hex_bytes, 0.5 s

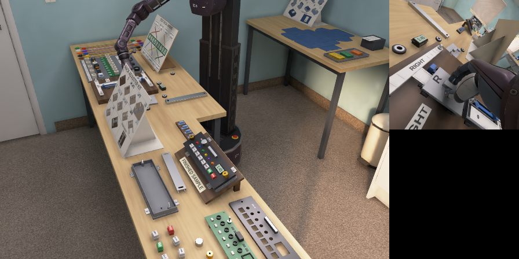R -380 886 1901, 6 100 -2, 41 -5 -91, 19, tips 15 23 103, 20 55 106, 5 55 105, -8 34 51, -18 32 46. Base. Camera 1707, 0 55 83, 100 0 0

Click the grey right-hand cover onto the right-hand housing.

806805770800800800A647DA7DF80780080080080D80480B8027FB8277FC803820800800800
